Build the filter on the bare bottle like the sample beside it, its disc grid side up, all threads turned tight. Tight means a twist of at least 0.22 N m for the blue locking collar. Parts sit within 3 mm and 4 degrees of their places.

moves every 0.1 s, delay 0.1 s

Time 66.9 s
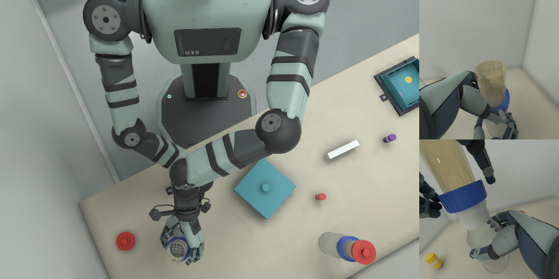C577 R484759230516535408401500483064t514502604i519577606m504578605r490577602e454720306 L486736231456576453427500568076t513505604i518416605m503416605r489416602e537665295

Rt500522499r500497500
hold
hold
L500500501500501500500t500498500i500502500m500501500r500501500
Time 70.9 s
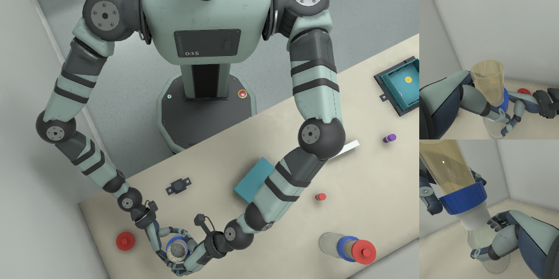C577 R484759229590535474472500404063t512502604i517577605m503578606r489578602e410702307 L485737231438576519529500596077t513506605i518417605m503416605r489416602e561666293

R504498505500543500500t501518500i500489501m501495500r501497500 L501500505500457500500
R504498504499545500500t501517500i500490501m500495500 L501500505500456500500
R505499504500545500500 L500500504500456501500
R506501504500545500500t502521499i499488500r500496500 L499500504500456501500
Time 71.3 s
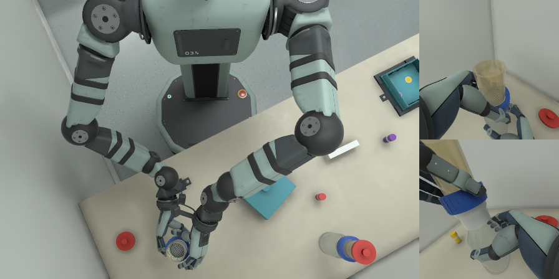C577 R483759230556535425420500440064t512501604i518577606m503578605r490578602e421713308 L486737231439577478466500594076t513505605i518417605m503416605r489416602e558659294

R507501504500543500500t502525498i499486500m500493499e592509493 L498500504500457500500
R506499503500530500500t501526498e563500497 L499501504500470500500
R503498502t500525498 L499501503501487500500
Rt500523499i499487500m500494500
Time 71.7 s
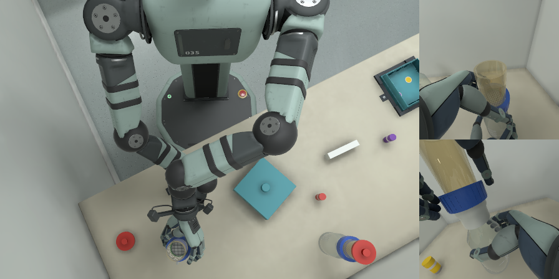C577 R484759230513535407401500486063t514502604i518577606m504578605r490577602e453717304 L486736231457576451425500566076t513505605i518417605m503416605r489416602e537668295

Rt500522499i499488500
Rt500521499i499489500m500495500
Rt500520499
Lt499499500i500502500m500503500r500502500
Rt499519499 L501500501500501500500t499495500i500505500m500505500r500505500
Ri499490500 L501500501500502500500t500492500r500509500
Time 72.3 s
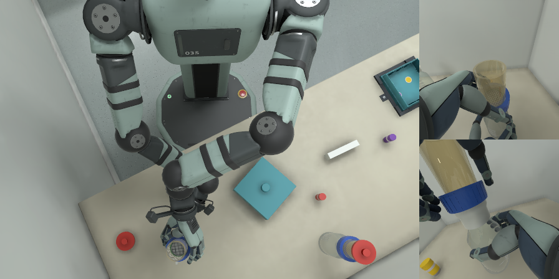C577 R484759230512535407401500487063t514502604i518577605m504578605r490578602e454717304 L486736231458576451424500565075t513505605i518417605m503417605r489416602e536669295

Rt499518499 L501499501499502500500t500497500i500504500m500505500r500504500
Rt499518500 L500499501499502500500t500498499i500504500m500505500r500504500
Rt499517500i499491501m500495500 L501499501500502500500t500500499i500501500m500501500
R500498500499495500500t499516500m500496500 L501499500500508500500t500487501i500507501m500503500r500504500
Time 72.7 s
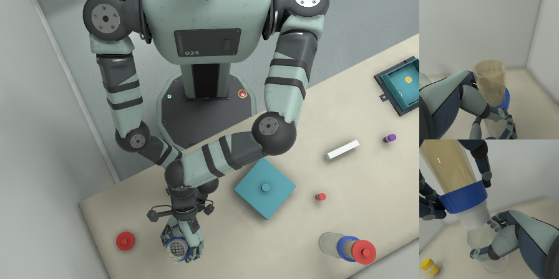C577 R484759230512535407401500487064t513501604i518577605m504578605r490577602e454717304 L485737231456576452426500567064t513499605i518423605m503423605r489423602e537668295

R498499499499481500500t499517500e460496496 L501499499500520500500t501473498i500514500m500507499
R496499498499467500500t499520499i499489500m500495500 L502499498500531500500t501468496i500518499m500509499
R495498498499459499500t499524499i499487500m500493500 L502499498500539500500t501471496
R496497499499460499500 L502498499499538499500i499519499m501510499r500503500
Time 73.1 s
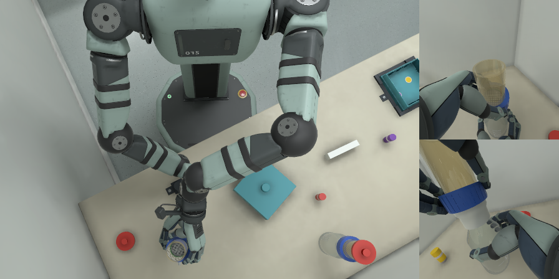C577 R484759230535535413407500462064t514501604i518577606m504578605r490577602e439716303 L485737231445576466447500585059t513495605i518424606m503424605r489426602e549663294

R498498500500470499500m500494500r500496500 L501498500499529500500t500474497i499517499r500504500
R499498500500479499500 L501498500499520500500t500476497i499516499m501509499
R500498500500482499500 L502498500499516500500t499477497
R499498500500483500500 L501498499500515500500t499478498i500514500m501508500
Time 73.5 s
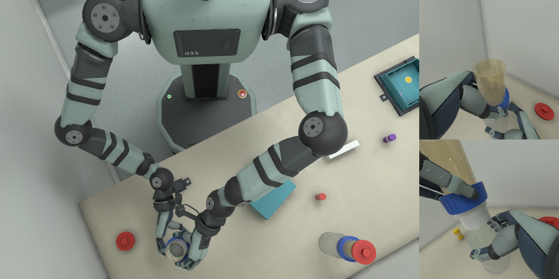C577 R484759230570535437433500426063t512501604i518577606m503578605r489577602e417709306 L485737231436577492488500599059t514495605i518425606m503424605r489427602e560659294

R499499499499484500500 L500498499500515501500t499478498i500513500m501507500
R499499498499481500500 L500498499499518501500t499481499i499511500m501505500
R500499498500471500500t501524498 L500499499499528500500
R499499497500464500500 L500499498499535500500
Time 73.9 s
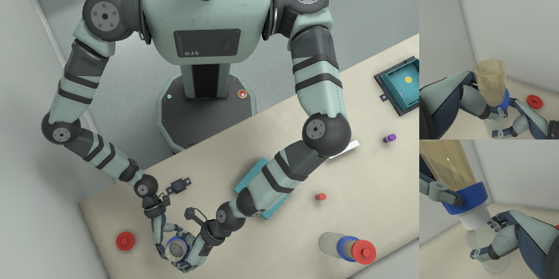C577 R484759229584535458455500411063t512502604i518577606m503578605r489577602e412704306 L485737231436576508513500599059t513496605i518425606m503424605r489428602e562661294

R499499497500467500500 L500499498499532500500
R501499498500472500500 L500499499500527499500
R501498500500477500500 L500499501500522499500
R501498502500486500500t501521499i499488500 L501499503500512500500
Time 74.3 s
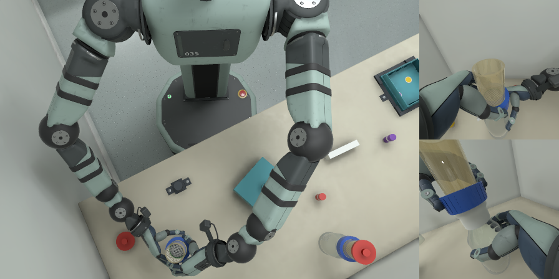C577 R483759229594535501501500400063t512502604i518577605m503578605r489578602e415700303 L485737230447577536556500583059t513496605i517425606m503424605r489428602e555673293

Rt501520499i499489500
Rt501519500m500495500
R502499502t501518500i500490501
hold
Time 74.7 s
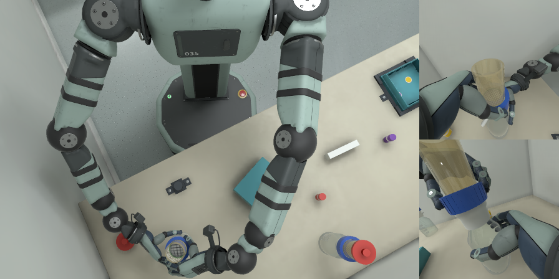C577 R483759229593535512513500401064t512502604i517577605m503578605r489578602e418702302 L485737230451577542565500576059t513496605i517425606m503424605r489428602e551679293

Rm501495500
Rt501524498i500487500m501493500
Rt501527498i499485500r501495501 L502498503
Rt501528497i499484500m500492500 L502498504t498481499i500511500m500506500r501502500
